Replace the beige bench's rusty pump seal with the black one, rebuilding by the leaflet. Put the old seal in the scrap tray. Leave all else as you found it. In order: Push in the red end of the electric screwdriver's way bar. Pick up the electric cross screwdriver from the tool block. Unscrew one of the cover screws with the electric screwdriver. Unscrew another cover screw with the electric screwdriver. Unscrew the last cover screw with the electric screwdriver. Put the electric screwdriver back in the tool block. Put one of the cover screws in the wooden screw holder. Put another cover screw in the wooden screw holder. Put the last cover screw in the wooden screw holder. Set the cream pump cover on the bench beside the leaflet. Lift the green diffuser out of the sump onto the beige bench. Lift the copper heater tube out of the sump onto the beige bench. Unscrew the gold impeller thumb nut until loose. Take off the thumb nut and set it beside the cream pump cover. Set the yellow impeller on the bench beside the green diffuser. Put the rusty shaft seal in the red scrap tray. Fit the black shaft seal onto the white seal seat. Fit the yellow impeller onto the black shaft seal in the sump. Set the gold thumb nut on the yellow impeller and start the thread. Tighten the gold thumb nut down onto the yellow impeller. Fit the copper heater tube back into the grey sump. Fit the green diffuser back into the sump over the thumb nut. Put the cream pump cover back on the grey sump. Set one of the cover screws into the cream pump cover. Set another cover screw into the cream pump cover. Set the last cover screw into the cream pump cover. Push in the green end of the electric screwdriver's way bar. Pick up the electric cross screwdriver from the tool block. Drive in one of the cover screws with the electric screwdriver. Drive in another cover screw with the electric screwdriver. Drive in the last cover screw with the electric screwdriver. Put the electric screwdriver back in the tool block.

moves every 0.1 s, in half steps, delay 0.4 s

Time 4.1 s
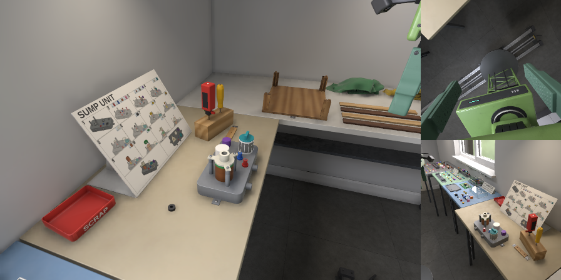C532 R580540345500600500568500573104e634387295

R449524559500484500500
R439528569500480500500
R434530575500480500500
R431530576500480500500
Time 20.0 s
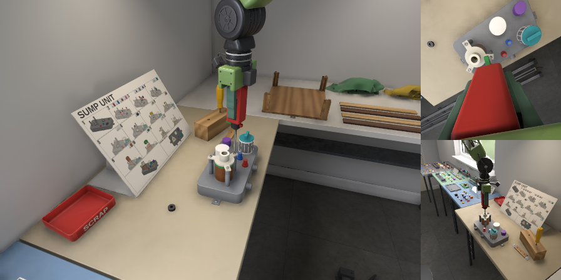C532 R518578405501600500559500581041e567421359

R500512500
hold
hold
R500512500
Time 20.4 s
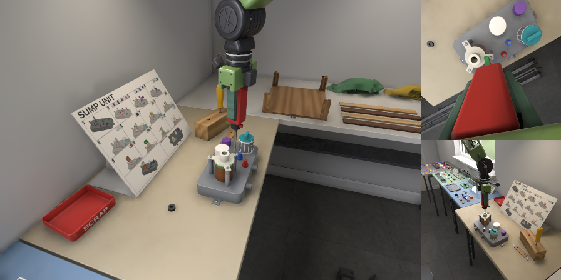C532 R518578405501600500559500581041e567421359

hold
R500512500
hold
R500512500
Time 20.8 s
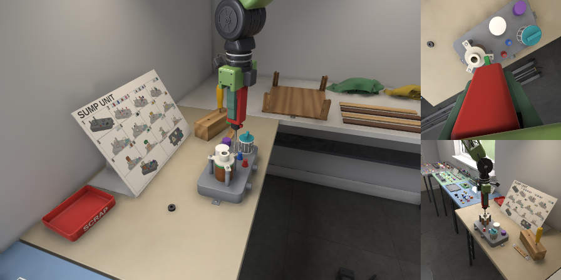C532 R518578405500600500559500581041e567421359

hold
R500512500
hold
R500512500
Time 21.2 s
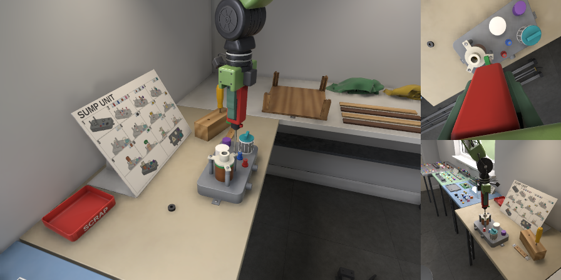C532 R518578405500600500559500581041e567421358

hold
R500512500
hold
R500512500
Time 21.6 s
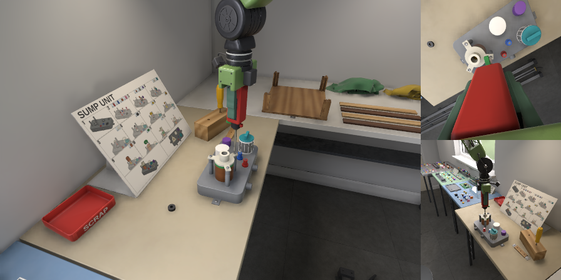C532 R518577405500600500559500581041e567421358

hold
hold
R500512500
hold
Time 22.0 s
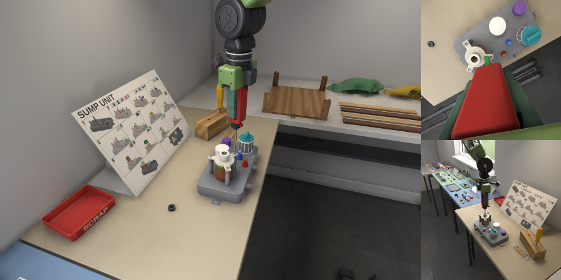C532 R518577405500600500559500581041e567420358

R500512500
hold
hold
hold
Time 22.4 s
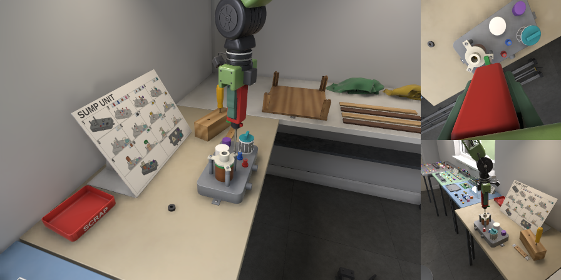C532 R518577405500600500559500581041e567420358

hold
hold
hold
hold
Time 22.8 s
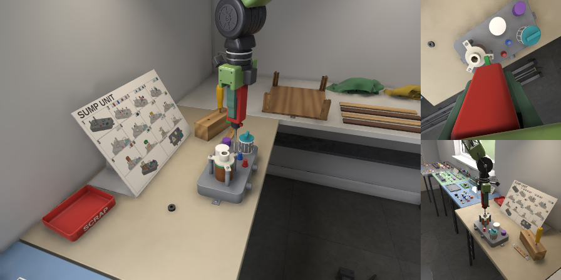C532 R518577405500600500559500581041e567420358

hold
hold
hold
hold
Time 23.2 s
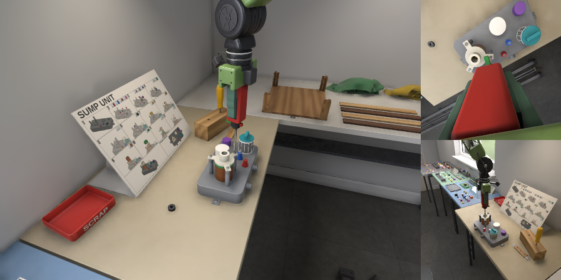C532 R518577405500600500559500581041e567420358

hold
hold
hold
hold
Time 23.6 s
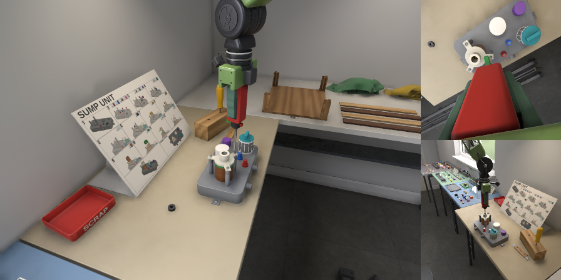C532 R518577405500600500559500581041e567420358

hold
R500502500
R500490500
R500472497
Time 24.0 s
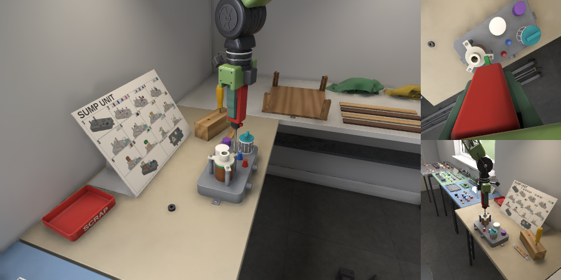C532 R518577405500600500559500581041e567420358

R497458490
R489464466
R478478440
R474490426
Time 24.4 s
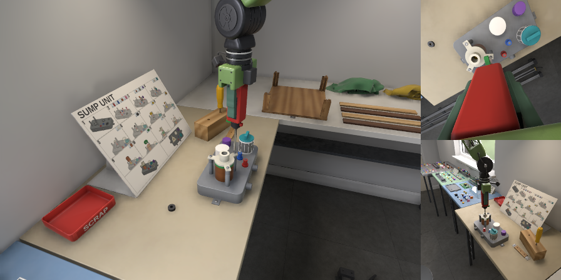C532 R518576405501600500559500581041e568420358

R477502429
R483518457499500502500
R495526484
R500520497
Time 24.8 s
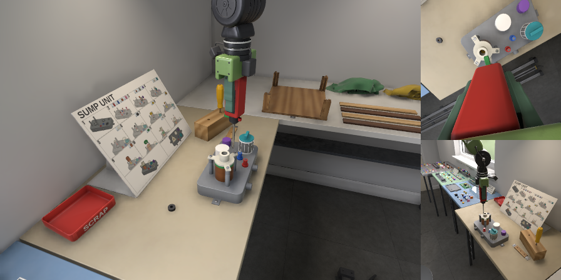C532 R515569397500600500559500581041e569415350

hold
R500498500
hold
hold
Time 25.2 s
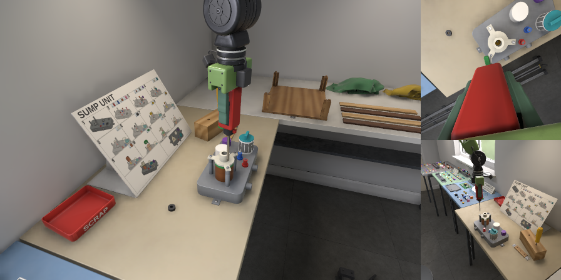C532 R512573387500600500559500581041e566416346

hold
hold
R500510500
R500520500
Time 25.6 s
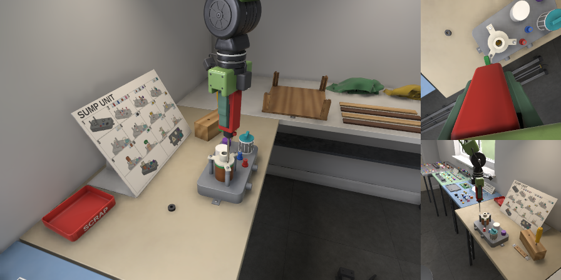C532 R512574387500600500559500581041e565416347

R499520502
R502512501
R502510501
R500510500
R500512500
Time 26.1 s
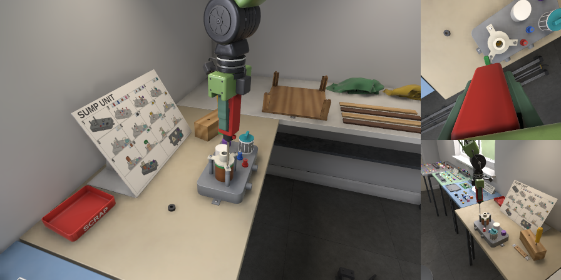C532 R511577387500600500559500581041e564417348

hold
hold
hold
hold
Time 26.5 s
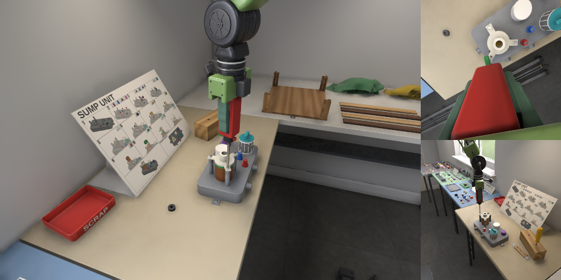C532 R512578387500600500559500580041e563418349

hold
hold
hold
hold
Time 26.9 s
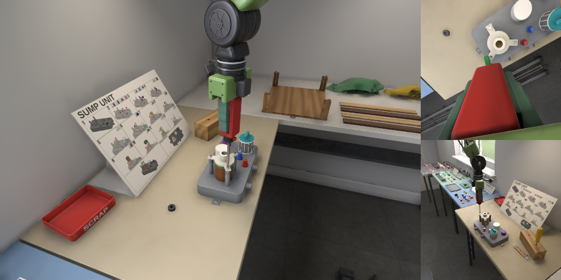C532 R512578387500600500559500581041e563418349

hold
hold
hold
R500514500
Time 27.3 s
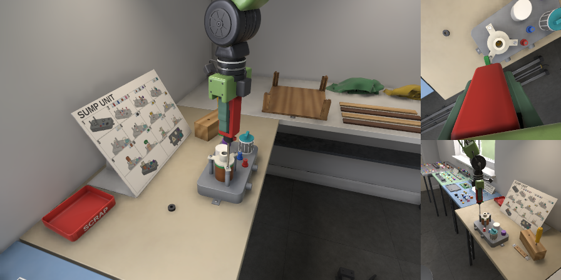C532 R512577387500600500559500581041e563418349

hold
R500514500
hold
hold
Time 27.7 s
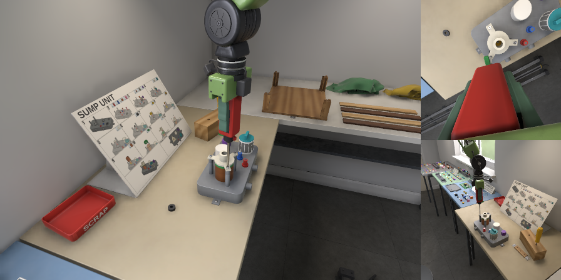C532 R512577387500600500559500581041e563418348

R499514502
hold
R500514500
R500514500
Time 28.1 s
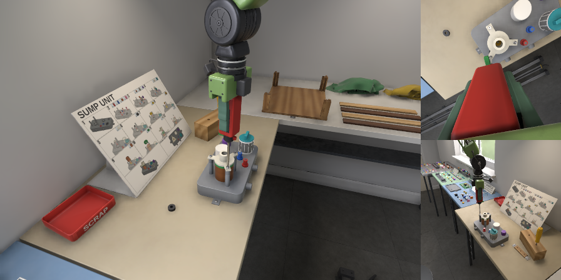C532 R512577387500600500559500581041e563418348

hold
hold
R500514500
hold
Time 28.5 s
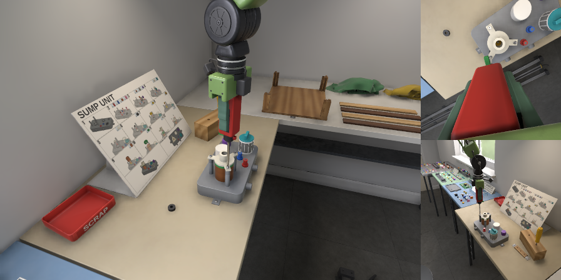C532 R512577387500600500559500581041e563418348

hold
hold
hold
R500514500
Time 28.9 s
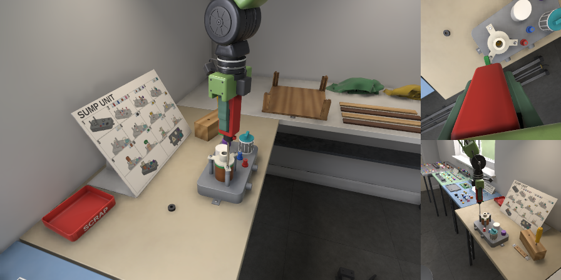C532 R512577387500600500559501581041e563418348

hold
hold
hold
hold
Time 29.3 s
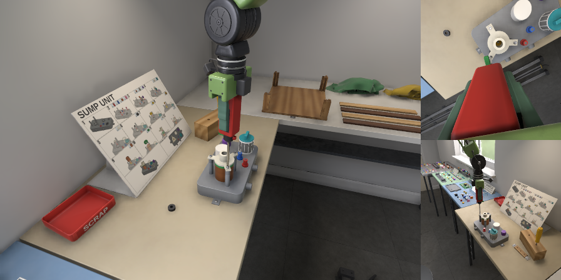C532 R512577387500600500559500581041e563418348

hold
hold
hold
hold
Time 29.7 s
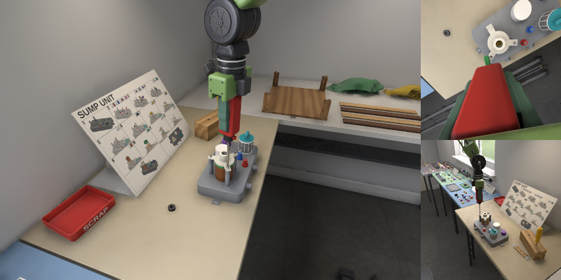C532 R512577387500600500559500581041e563418348

hold
hold
hold
R500502500
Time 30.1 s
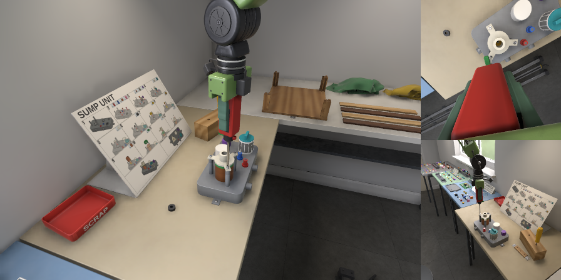C532 R512577387500600500559500581041e563418348

R500490500
R499474502
R495462506
R476466527
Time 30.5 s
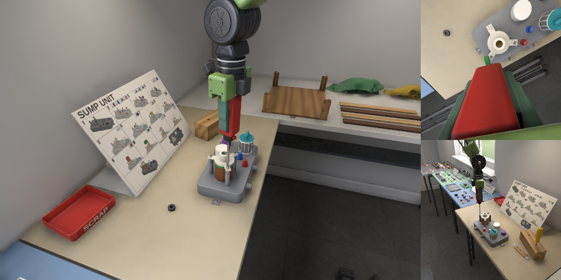C532 R512577387500600500559500581041e563418348

R456478550
R448492561
R451502556
R470516535
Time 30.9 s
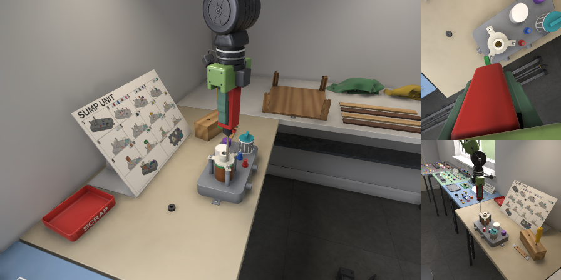C532 R511571389500600500559500581041e566416346

R489528514
R499518502
hold
hold
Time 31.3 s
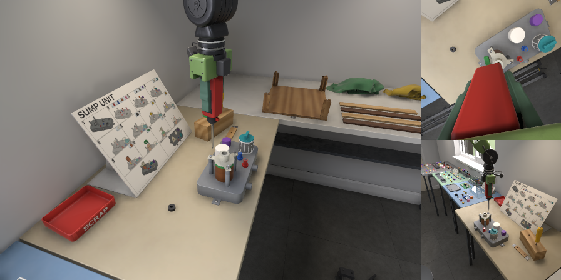C532 R500570401500600500559500581041e562420352

hold
hold
hold
hold
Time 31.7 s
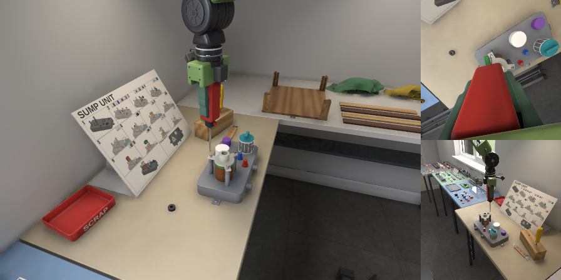C532 R499574401500600500559500581041e559423354

R502510501
R502520501
R500520503
R500514500
R501512498
R500510500
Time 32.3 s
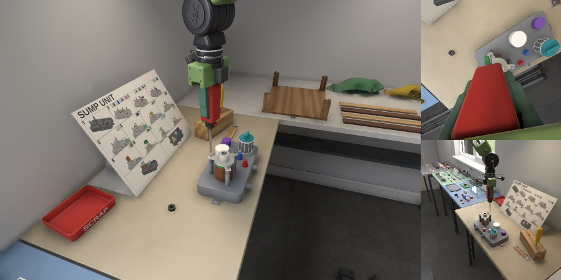C532 R500575401500600500559500581041e559423354

R500512500
hold
hold
R500514500
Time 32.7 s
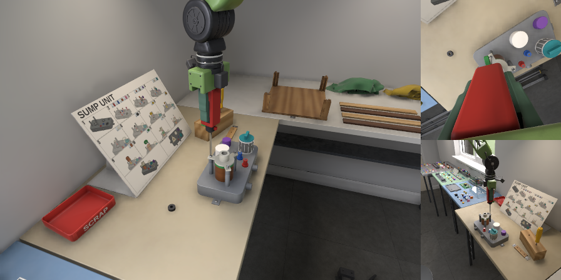C532 R500578401500600500559500581041e557425356

hold
hold
hold
R500514500
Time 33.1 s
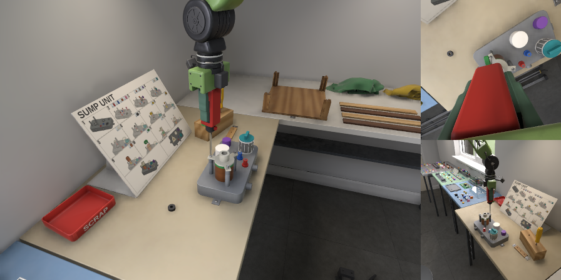C532 R500578401500600500559500581041e557425356

hold
hold
hold
R500514500
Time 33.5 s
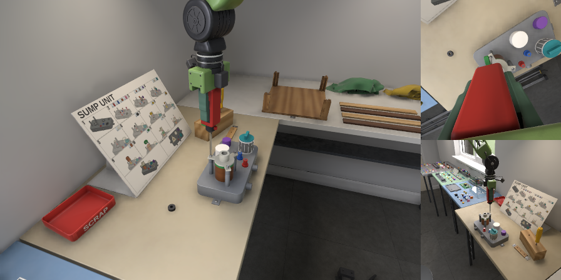C532 R500577401500600500559500581041e557425356

hold
hold
hold
hold
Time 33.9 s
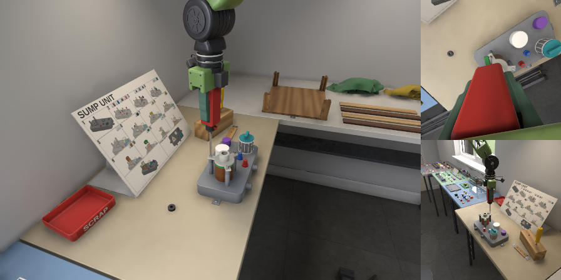C532 R500577401500600500559500581041e557425356

R500514500
hold
hold
hold
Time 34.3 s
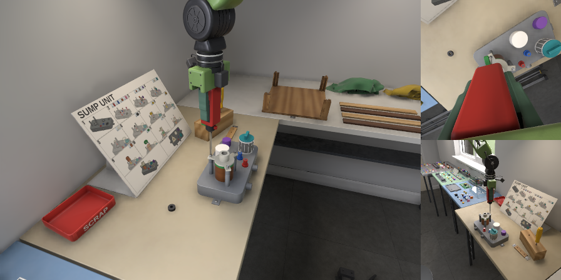C532 R500577401500600500559500581041e557425356

hold
R500514500
hold
hold
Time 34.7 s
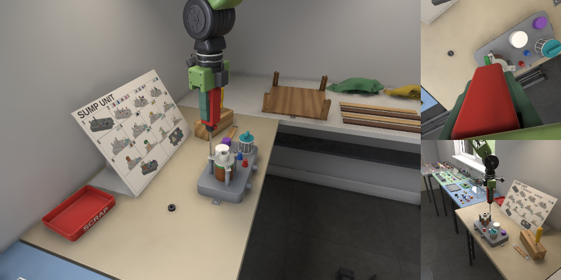C532 R500577401500600500559500581041e558425356

hold
hold
hold
hold
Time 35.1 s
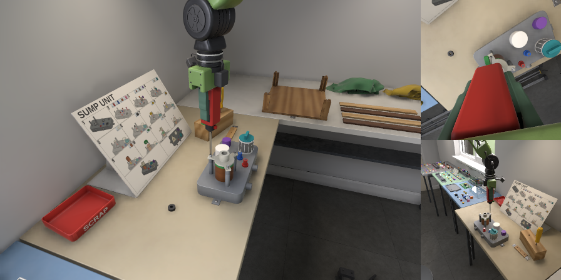C532 R500577401499600500559500581041e558425355

hold
hold
hold
hold
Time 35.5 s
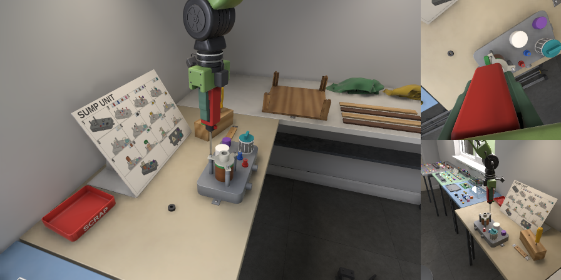C532 R500577401499600500559500581041e558425355

hold
hold
hold
hold
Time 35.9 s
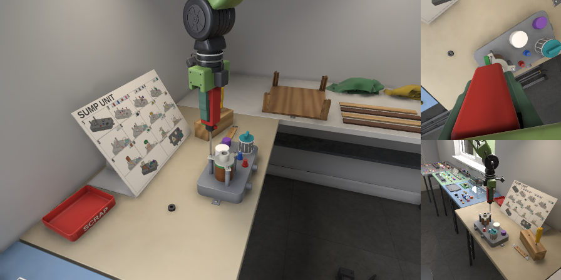C532 R500577401499600500559500581041e558425355

hold
hold
hold
hold
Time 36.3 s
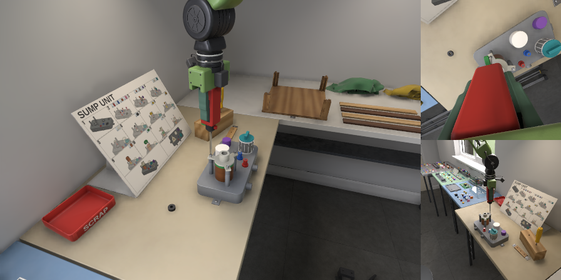C532 R500577401500600500559500581041e558425356

R500500500
R500486503
R500468510
R500456520
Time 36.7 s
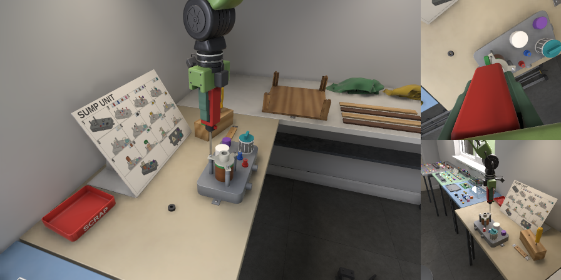C532 R500577401499600500559500581041e558425356

R498472552
R496494583
R497506599
R498504597
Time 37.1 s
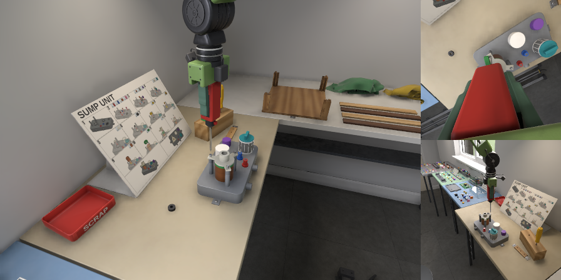C532 R500572403500600500559500581041e559423355

R498502597
R495506598
R495506598
R496504596
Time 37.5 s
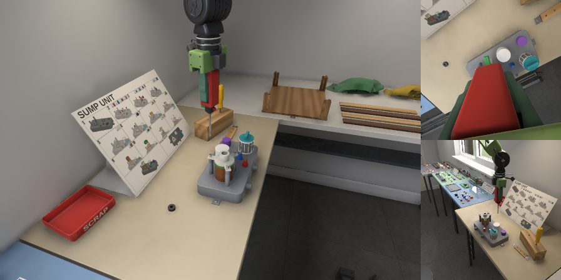C532 R499571421500600499559501581041e560427363

R496504596
R498506597
R498506597
R496504596
